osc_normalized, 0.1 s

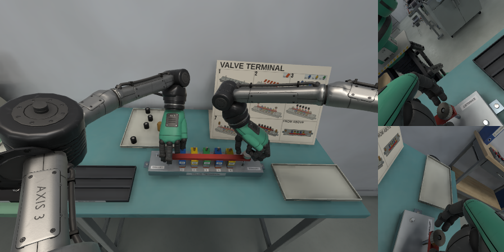R 477 -46 93, -1 1 -100, -34 -94 -1, 36, tips 14 21 124, 24 72 126, 6 73 125, -10 41 61, -22 39 55. L 476 202 92, -2 0 -100, 100 -4 -2, 36, tips 16 -22 124, 23 -72 126, 7 -72 125, -10 -41 61, -22 -40 55. Base. Camera 121 160 535, 73 -3 -68, -1 -100 4

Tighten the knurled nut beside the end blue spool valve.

[0.000, 0.000, 0.000, 0.000, 0.000, 0.000, 0.24, 0.000, 0.000, 0.000, 0.000, 0.000, 0.000, 0.000, 0.000, 0.000, 0.000, 0.000, 0.000, 0.000, 0.000, 0.000, 0.000, 0.000, 0.000, 0.000, 0.000, 0.000, 0.25, 0.000, 0.000, 0.000, 0.000, 0.000, 0.000, 0.000, 0.000, 0.000, 0.000, 0.005, 0.011, -0.002, -0.004, 0.007, 0.000, 0.000, 0.000]
